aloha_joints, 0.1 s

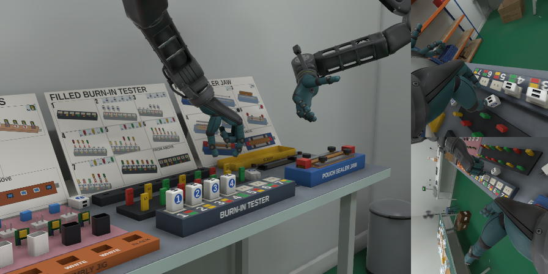R joints -53 16 -16 126 63 -88 18, -13 -20 257, -84 54 2, 38 62 -68, 96, tips 15 -12 123, 21 106 124, 4 106 125, -13 107 122. L joints 40 65 -103 120 78 -47 -94, 150 198 127, 6 -3 -100, 77 63 3, 20, tips 15 -22 124, 15 -71 125, 6 -44 74, -10 -40 66. Torso joints 594. Base. Camera -470 1259 391, 53 -83 -18, -84 -54 0
[0.699, 1.130, -1.791, 2.101, 1.365, -0.815, -1.644, 0.21, 0.015, -0.022, 0.124, 0.015, -0.071, 0.125, 0.006, -0.044, 0.074, -0.010, -0.040, 0.066, -0.919, 0.275, -0.279, 2.197, 1.092, -1.532, 0.318, 1.00, 0.015, -0.012, 0.123, 0.021, 0.106, 0.124, 0.004, 0.106, 0.125, -0.013, 0.107, 0.122, 0.594, 0.000, 0.000, 0.000]

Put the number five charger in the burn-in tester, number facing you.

[0.704, 1.038, -1.789, 2.001, 1.426, -0.891, -1.659, 0.21, 0.015, -0.022, 0.124, 0.015, -0.071, 0.125, 0.006, -0.044, 0.074, -0.010, -0.040, 0.066, -0.919, 0.274, -0.280, 2.196, 1.091, -1.531, 0.318, 1.00, 0.015, -0.012, 0.123, 0.021, 0.106, 0.124, 0.004, 0.106, 0.125, -0.013, 0.107, 0.122, 0.594, 0.000, 0.000, 0.000]
